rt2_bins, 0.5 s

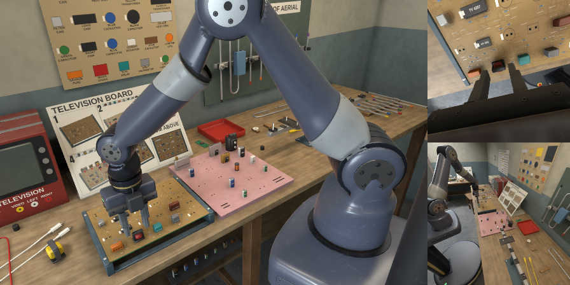R 461 257 65, 1 0 -100, -29 -96 0, 36. Base. Camera -31 540 564, 57 -67 -47, -78 -63 -4

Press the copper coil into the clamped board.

0 129 61 154 128 128 128 195 128 128 128
